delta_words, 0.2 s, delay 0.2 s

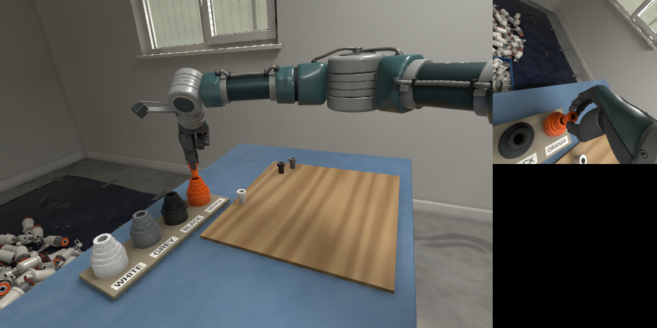R -165 276 674, 0 100 0, -23 0 97, 17, tips 15 31 124, 23 64 125, 6 62 125, -10 42 56, -22 42 51. Base. Camera 406, -3 40 92, 100 9 0

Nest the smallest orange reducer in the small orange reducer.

R down 5 near 1 tipaway 2 tipleft 1 close 15t501511497i499495499m501494498r500500500l501499501 B500500500
